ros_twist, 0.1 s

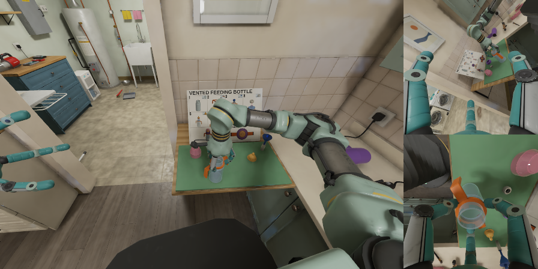R 439 -171 125, 3 -2 -100, 78 -63 4, 54, tips 0 -34 146, 31 18 146, -30 18 146. L 402 265 357, 23 -97 -7, -91 -19 -37, 142, tips 0 82 147, 71 -41 147, -71 -41 147. Base. Camera 106 -19 593, 73 -19 -66, -25 -97 0

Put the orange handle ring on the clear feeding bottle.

right_twist: {linear: {x: 0.000, y: 0.000, z: 0.000}, angular: {x: 0.00, y: 0.00, z: 0.00}}
right_gripper: {position: 0.053}
right_thumb: {thumb_x: 0.000, thumb_y: -0.021, thumb_z: 0.000}
right_index: {index_x: 0.031, index_y: 0.011, index_z: 0.000}
right_middle: {middle_x: -0.031, middle_y: 0.011, middle_z: 0.000}
left_twist: {linear: {x: 0.000, y: 0.000, z: 0.000}, angular: {x: 0.00, y: 0.00, z: 0.00}}
left_gripper: {position: 0.142}
left_thumb: {thumb_x: 0.000, thumb_y: 0.000, thumb_z: 0.000}
left_index: {index_x: 0.000, index_y: 0.000, index_z: 0.000}
left_middle: {middle_x: 0.000, middle_y: 0.000, middle_z: 0.000}
cmd_vel: {linear: {x: 0.000, y: 0.000}, angular: {z: 0.00}}
